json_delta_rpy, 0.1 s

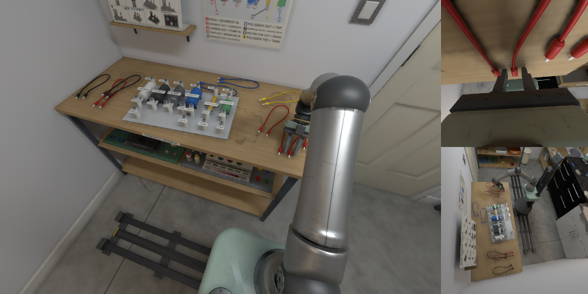R 501 24 817, -64 3 -76, -5 -100 -1, 30. Base. Camera 2 173 1422, 56 19 -80, 32 -95 0

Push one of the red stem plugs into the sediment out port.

{"arm": {"position": {"x": 0.0, "y": 0.0, "z": 0.4}, "grip": 0.00}}
